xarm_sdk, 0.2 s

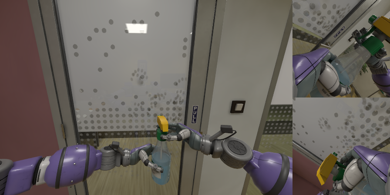R 511 16 437, -27 96 0, 96 27 2, 46, tips 17 18 124, 23 77 125, 6 80 124, -10 41 62. L 496 5 320, -36 -92 -14, -93 37 -2, 61, tips 17 -11 124, 20 -89 127, 3 -86 125, -13 -87 122. Base. Head 10 12. Camera 168 16 646, 96 17 -21, 17 -98 0
right.set_servo_cartesian([510.6, 16.2, 436.7, 102.9, -88.9, -177.0])
right.set_gripper_position(408)
right.move_thumb(16.7, 17.8, 124.3)
right.move_index(23.0, 77.4, 125.3)
right.move_middle(6.1, 80.4, 124.3)
right.move_ring(-9.9, 40.6, 61.8)
left.set_servo_cartesian([495.6, 5.1, 319.7, -170.8, -82.0, -120.6])
left.set_gripper_position(543)
left.move_thumb(17.0, -11.2, 124.1)
left.move_index(19.8, -89.3, 126.8)
left.move_middle(3.5, -85.8, 124.9)
left.move_ring(-13.5, -87.2, 121.5)
base.move(0.0, 0.0, 0.0)
head.move(10.0, 12.1)

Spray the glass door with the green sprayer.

right.set_servo_cartesian([511.2, 15.7, 436.7, 102.1, -88.9, -176.1])
right.set_gripper_position(279)
right.move_thumb(17.7, 52.8, 113.3)
right.move_index(22.0, 56.4, 121.3)
right.move_middle(6.1, 62.4, 120.4)
right.move_ring(-9.9, 40.6, 58.8)
left.set_servo_cartesian([494.6, 4.9, 320.6, -167.9, -81.7, -123.5])
left.set_gripper_position(405)
left.move_thumb(18.9, -60.1, 107.9)
left.move_index(20.8, -66.4, 126.8)
left.move_middle(4.6, -65.1, 120.1)
left.move_ring(-13.0, -80.1, 121.3)
base.move(-0.1, -0.2, 0.0)
